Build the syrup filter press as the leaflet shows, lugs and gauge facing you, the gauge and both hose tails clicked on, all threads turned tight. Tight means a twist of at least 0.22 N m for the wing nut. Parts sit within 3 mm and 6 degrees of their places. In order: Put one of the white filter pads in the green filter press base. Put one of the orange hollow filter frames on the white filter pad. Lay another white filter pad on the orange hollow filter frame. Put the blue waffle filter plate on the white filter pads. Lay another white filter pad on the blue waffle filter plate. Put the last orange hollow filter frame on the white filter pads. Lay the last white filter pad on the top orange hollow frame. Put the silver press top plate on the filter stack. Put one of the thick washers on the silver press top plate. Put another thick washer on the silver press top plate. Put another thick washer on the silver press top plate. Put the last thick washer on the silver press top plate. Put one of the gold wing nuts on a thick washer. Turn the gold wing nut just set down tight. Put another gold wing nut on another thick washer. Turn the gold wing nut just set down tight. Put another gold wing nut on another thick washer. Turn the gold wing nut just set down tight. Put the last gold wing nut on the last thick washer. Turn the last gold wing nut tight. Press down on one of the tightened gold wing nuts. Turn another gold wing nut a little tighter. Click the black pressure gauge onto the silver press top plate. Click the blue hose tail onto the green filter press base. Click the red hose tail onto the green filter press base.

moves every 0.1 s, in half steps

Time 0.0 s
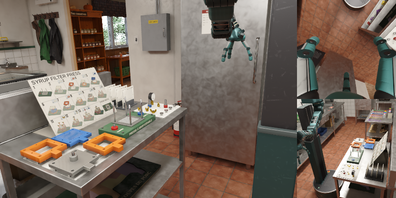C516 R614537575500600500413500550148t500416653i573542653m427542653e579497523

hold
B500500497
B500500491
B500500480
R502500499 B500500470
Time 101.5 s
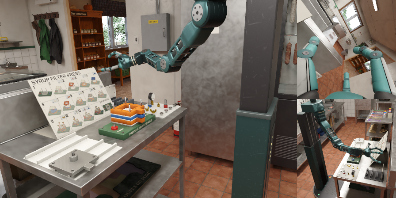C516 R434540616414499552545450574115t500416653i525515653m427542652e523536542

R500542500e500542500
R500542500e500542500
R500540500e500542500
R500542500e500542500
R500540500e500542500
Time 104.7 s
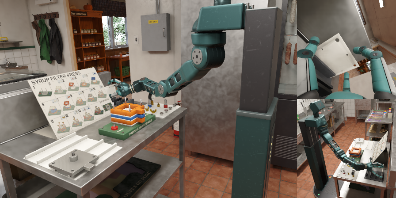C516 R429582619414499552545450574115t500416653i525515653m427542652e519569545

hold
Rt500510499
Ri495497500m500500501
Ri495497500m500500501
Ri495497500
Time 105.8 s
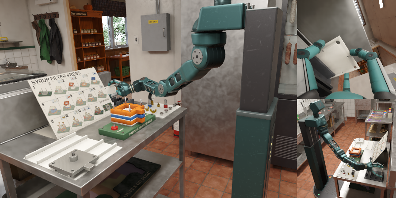C516 R428582619414498551545450574096t500431652i515509651m430540652e519569545

Ri482490489
hold
Ri482491490
R499502503i482491490
R501496502i482491490e499488503
R501484502i482492490m529484505e501478502
R500472500i483493490e500468500
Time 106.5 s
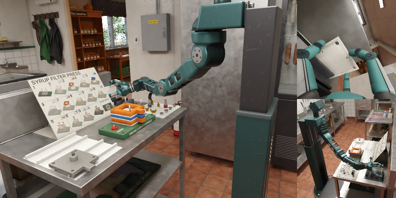C516 R428581619414499551545450574093t500431652i512507650m430541652e519567545

R500460500i487495493e500460500
R502450499i488497494m528483505e500456500
R499442498i488497494m528483505e500454500
R497444499t499525500i488497494m528483505e500454500
R497452499t499525500i488498495m528482505e500456500
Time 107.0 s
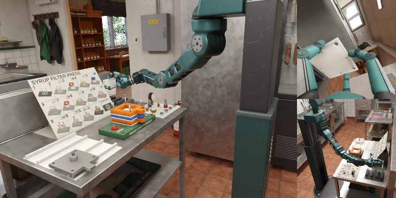C516 R428568619414499551545450574093t500431652i511507650m429541652e519556545

R500458500t499525500i488498495m528482505e500458500
R502458499t499525500i488498495m527482505e500458500
R502456499t499525500i488499494m527482504e500456500
R500454500t499524500i488499494m527482504e500454500
R500454500t499524500i488499495m527482505e500456500
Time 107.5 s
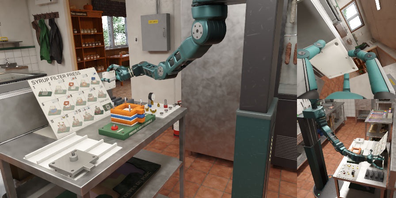C516 R428556619414498551545450574093t500432652i512507650m429541652e519544545

R500458500t499524500i489500495m527482505e500456500
R500458500t499524500i489500496m526482505e500456500
R500456500t499524500i489500496m526481505e500456500
R500456500t499524500i489501496m526481505e500458500
R500460500t499524500i489501496m526481505e500458500
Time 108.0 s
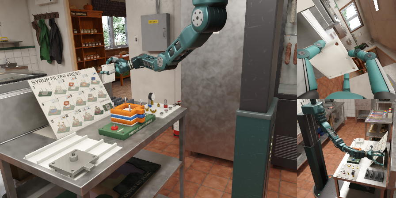C516 R428544619414498551545450574093t500432652i512507650m429541652e519533545

R500460500t499523500i489501496m526481505e500458500
R500456500t499523500i489502496m526481505e500458500
R500458500t499523500i490502496m526481505e500458500
R502460499t499523500i490502497m525481505e500458500
R502458499t499523500i490503497m525481505e500456500
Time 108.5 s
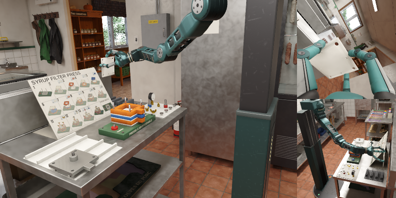C516 R428533619414499551545450574093t500432652i512507650m429541652e519522545

R500456500t499523500i490503497m525481505e500454500
R500460500t499523500i490503496m525481504e498456501
R499466498t499523500i490503496m525481504e498456501
R499478498t499523501i490503497m525481505e500466500
R500490500t499523500i490503497m525480505
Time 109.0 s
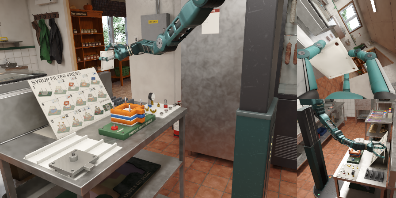C516 R428524619414498551545450574093t500432652i512507650m429541651e519510545

Rt499523500i490503497m525480505
Rt499523500i489503497m525480505
Rt499523500i489503497m525480505
Rt499523500i489503497m524480505
Rt499523500i489503496m524480505
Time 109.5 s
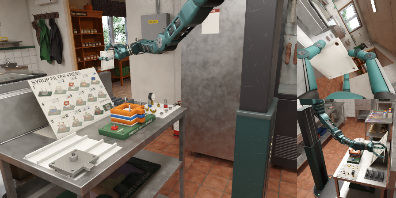C516 R429524619414498551545450574093t500432652i512507651m429541651e519510546

R504502492506496498500t499523500i489503496m524480505
R509508482514488493500t499523500i489503496m524480505
R520518462529478485500t499523500i490503496m524480505
R531526442543468478500t499523500i490503497m524480505
R541536425554458472500t499523500i490503497m524479505
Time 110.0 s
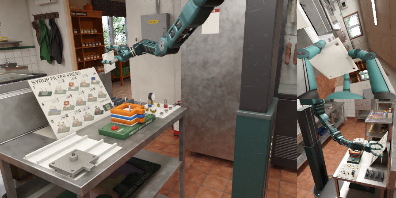C516 R432528611407499538529432568093t500432652i512507650m429541651e522515543

R542538417559454469500t499523500i490503497m524479505
R544540413560454468500t499523500i489503496m524479505
R544540413560452468500t499523500i489503496m524479505
R543538412560452468500t499523500i489503497m524479505
R542536410562452467500t499523500i490504497m523479505
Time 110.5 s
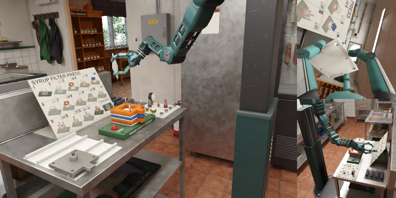C516 R444538588401517500483404524093t500432652i512507650m429541651e527527535

R543536407560450468500t499523500i490504497m523479505
R544536406559450466500t499523500i489504496m523479505
R543538404558450465500t499523500i489504496m523479505
R542538405558450465500t499523500i490504497m523479505
R542538403560450463500t499523500i490504497m523479505
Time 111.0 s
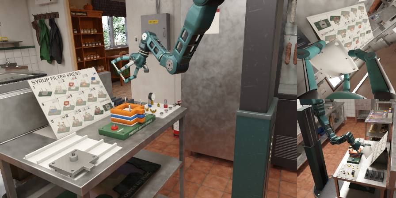C516 R456549563418553478458419460093t500432652i512507650m429541651e529536521

R542536403559450462500t499523500i490504497m523478505
R542534403556450461500t499523500i490504497m523478505
R541534401555450460500t499523500i490504497m523478505
R543538397551450457500t499523500i490504497m523478505
R544542394546448454500t499523500i490504497m522478505
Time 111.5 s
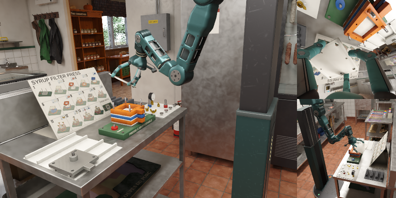C516 R468560537454587485467467411093t500432652i512507650m429541651e531545500

R541548394538450449500t499523500i490504497m522478505
R539550398531454450500t499523500i490504497m522478505
R531544415524462457500t499523500i490504497m522478505
R522532441516472470500t499523500i490504497m522478505
R513518466507484483500t499523500i490504497m522478505
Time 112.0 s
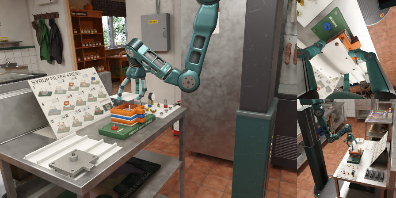C516 R479572514495600501498501400093t500432652i512507650m429541651e537548486

Rt499523500i490504497m522478505
R502502499499500498500t499523500i490504497m522478505
Rt499523500i490504497m522478505
R498500501t499523500i490504497m522477505
R498500501t499523500i490504497m522477505
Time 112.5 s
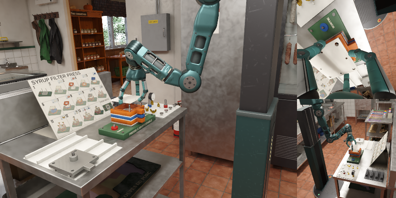C516 R480573512498600501500501400093t500432652i512507650m429541651e537548485

R497504499t499523500i490504497m522477505
R497506499t499523500i490504497m522477505
R499506498t499523500i490504497m522477505
R500504500t499523500i490504497m522477505
Rt499523500i490504497m522477505
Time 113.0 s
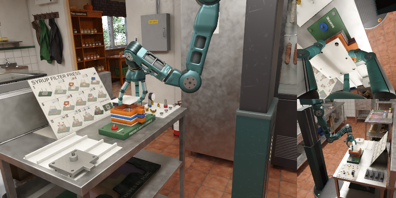C516 R479574512498600501500501400093t500432652i512507650m429541651e538548485

Rt499523500i490504497m522477505
Rt499523500i490504497m522477505
Rt499523500i490504497m522477505
Rt499523500i490504497m522477505
R500502500t499523500i490504497m522477505
R502506499t499523500i490504497m522477505
R502512499t499523500i490504497m522477505
R502518499t499523500i490504497m522477505
R500524500t499523500i490504497m522477505
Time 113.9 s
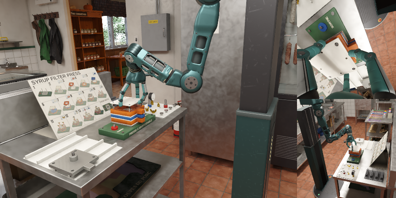C516 R479576512498600501500501400093t500432652i512507650m429541651e539548485

R500524500t499523500i490504497m522477505
R500520500t499523500i490504497m522477505
R500514500t499523500i490504497m522477505
R500510500t499523500i490504497m522477505
Rt499523500i490504497m522477505
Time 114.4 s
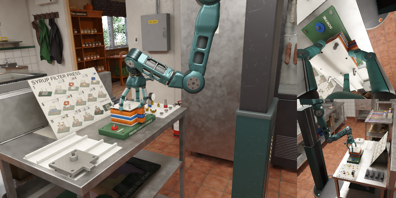C516 R479581512498600501500501400093t500432652i512507650m429541651e541549485

Rt499523500i490504497m522477505
R500500500t499523500i490504497m522477505
Rt499523500i490504497m522477505
Rt499518501i493503498m516482505
Rt500498501i505503499m494503498
Rt500499501m493504497
Rt500500502m492505496
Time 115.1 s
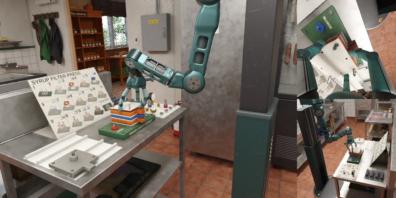C516 R479581512498600501500501400101t500430652i516509649m424544650e541549485

Rt500500502i505503499m493504497
Rt500498501i505503500m499500500
Rt500494500i506504501m503498502
Rt500492498i507504501
Rt500494499i508505502
